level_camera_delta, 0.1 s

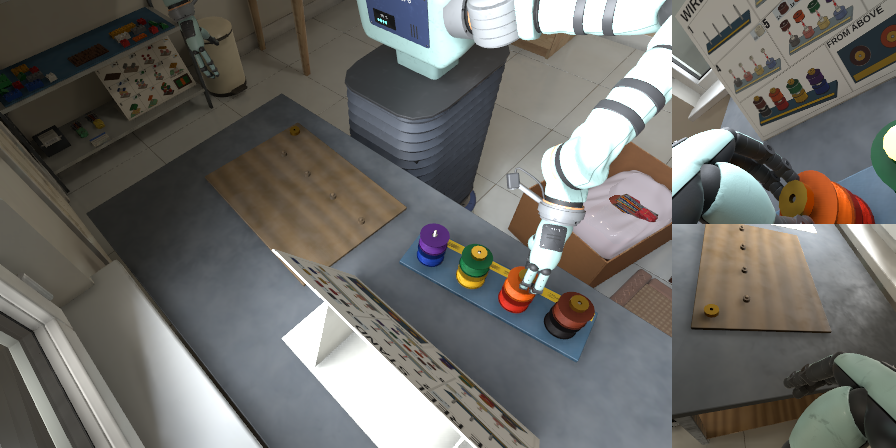R -363 599 1019, 30 89 33, 2 34 -94, 81, tips 13 -10 103, 18 89 104, 3 90 105. L 287 654 364, 0 100 1, 29 -1 96, 23, tips 12 -22 104, 20 -59 105, 4 -56 105. Base. Camera 1500, -6 80 60, 100 7 0

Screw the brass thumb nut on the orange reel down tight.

R500500500t500500500i500500500m500500500 L499499499498452500506t500505500i500497500m500496500 B500500500
